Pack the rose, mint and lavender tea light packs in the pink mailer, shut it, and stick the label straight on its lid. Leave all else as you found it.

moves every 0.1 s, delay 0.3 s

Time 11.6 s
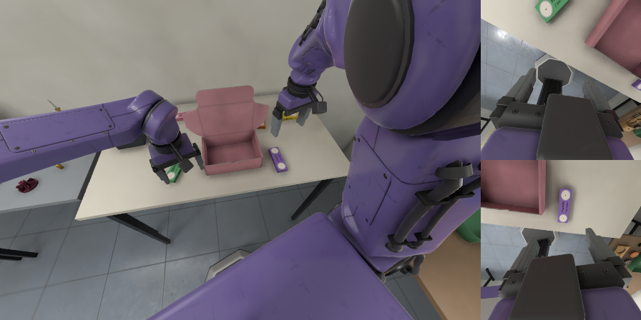C554 R537594351500600500588500547094e526504275 L457608317500600500588500548094e401536256 E472554

hold
R500501499
R499504496498500500500
R499510491494500500500e507498507
R498517484489500499500e514497513
R497523477485500499500e521496518
R496527470482499498500e525497522
R495528464479498497500e530498526
R495527460478497496500e535500531
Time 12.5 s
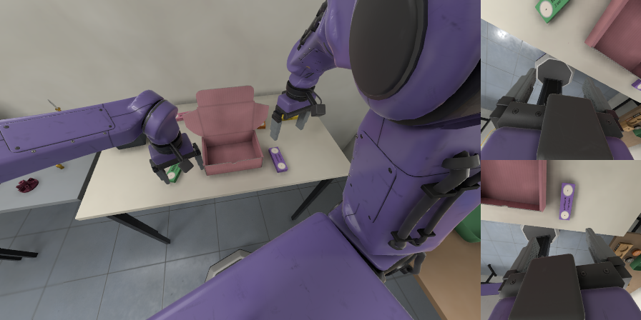C554 R537597348500600494588503547094e528504277 L457608317500600500588500547094e401536256 E472554

R494525458478495495500e540504534
R495522458479493494500e545508536
R495518461482490494500e548513537
R495514466486489494500e551518537
R495511473491488495500e553524536
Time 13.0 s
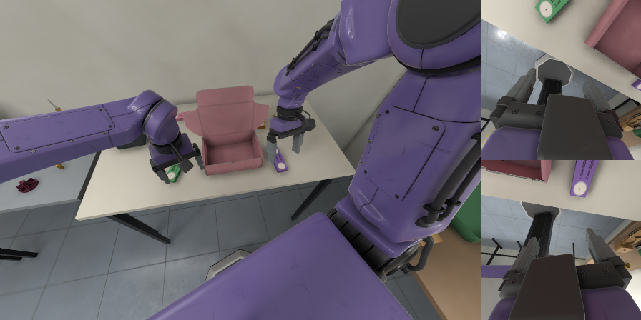C554 R535609332506593463587513548094e542504289 L457608317500600500588500547094e401536256 E472554

R494509481496489496500e554530533
R492507491502490499500e553535530
R490505500508492501500e552539525
R488502508513495503500e550542521
R487500515516499505500e547544516
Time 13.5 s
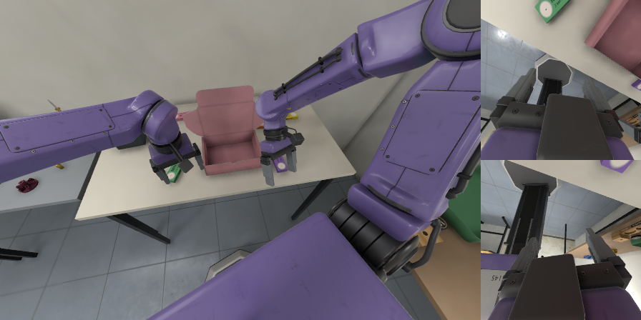C554 R532616317522582448579516559094e565512306 L457608317500600500588500547094e401536256 E472554

R487498520518503507500e544545511
R487496524520506508500e539545506
R488493527520509508500e534543503
R490490527519511509500e529540500
R493489526517512509500e525535497
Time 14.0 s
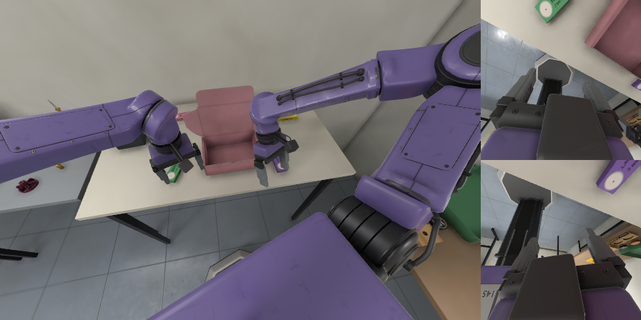C554 R527617321521592466574507566094e587531315 L457608317500600500588500547094e401536256 E472554

R496490523515512508500e520530496
R498492519512510506500e515524496
R499493514508508505500e509517497
R499495509505505503500e506511498
Re503505499
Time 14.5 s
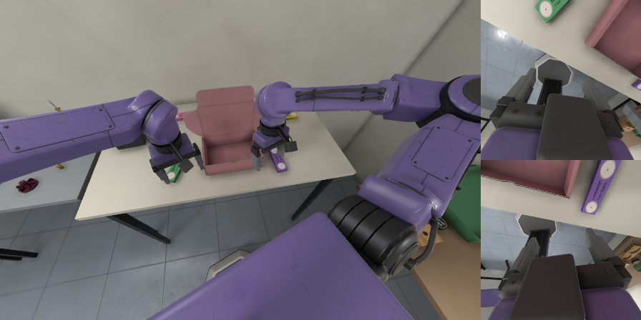C554 R523613333505600492584500554094e600548315 L456608317500600500588500547094e401536256 E472554

R500500501
hold
hold
hold
R506505503500503500476
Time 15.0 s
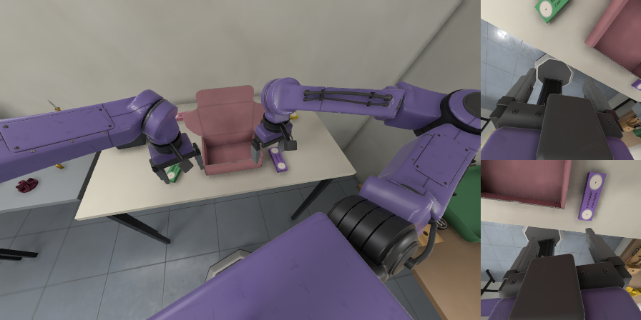C554 R523611337500600500588500547094e603553314 L456607317500600500588500547094e401536256 E472554

R514511507500507500500
R523520512500511500500
R530525515500514500500
R533528517500515500500
R533528517500515500500
R528525514500513499500e512536483
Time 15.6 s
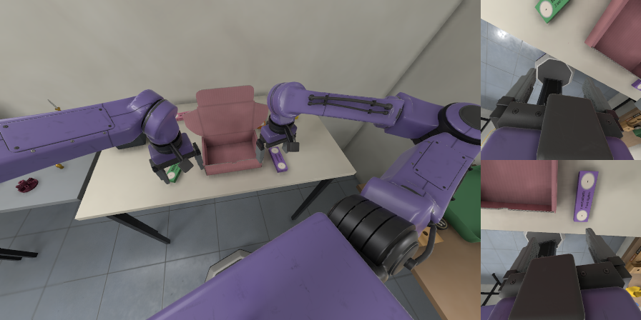C554 R528615340500600500592500539094e606559312 L457607317500600500588500547094e401536256 E472554

R522519511500511499500
R513511506
R506504503501503499500
hold
hold
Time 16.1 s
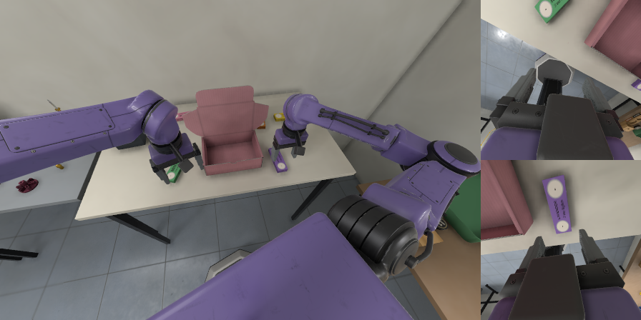C554 R541627346499600499598501519070e613578304 L456608317500600500588500548094e401536256 E472554

hold
R498506506500499500497
R496513512500499500497
R495522519500498500500
R494527522500498500500
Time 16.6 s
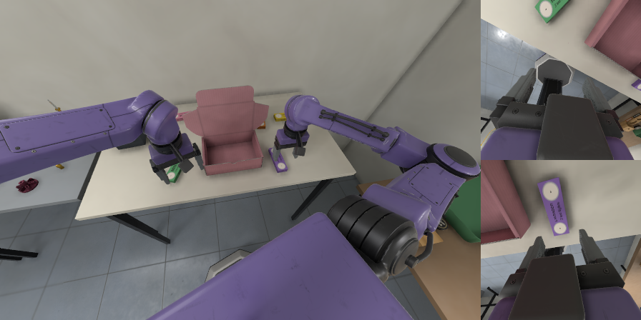C554 R542627347500600500598500518068e613580303 L456608317500600500588500547094e401536256 E472554

R496530519500498500500
R497529513
R498524505501499501500
R499518502
R500510500
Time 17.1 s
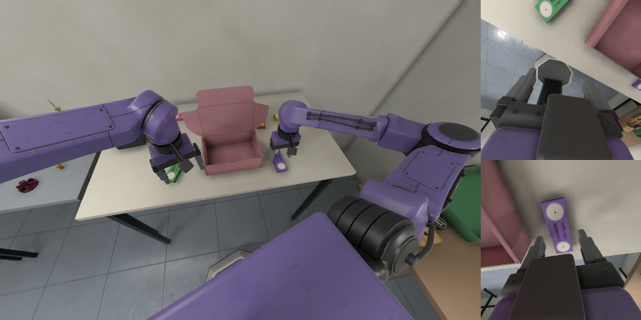C554 R540638355501600499598499520067e609569310 L457608317500600500588500547094e401536256 E472554

hold
hold
hold
R500499500500500500473
hold
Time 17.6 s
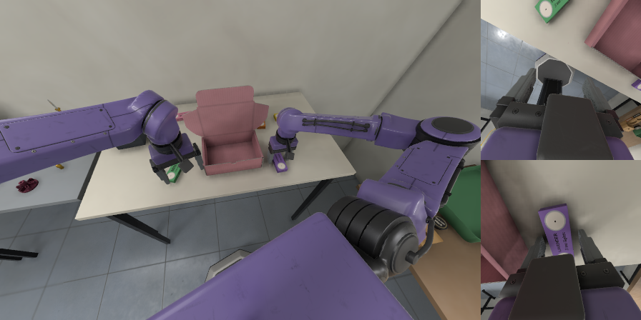C554 R539645356500600500598500521067e607567312 L456608317500600500588500547094e401536256 E472554

R500500500
hold
R500498500
R500489500500500500497
R499477500
R496462501
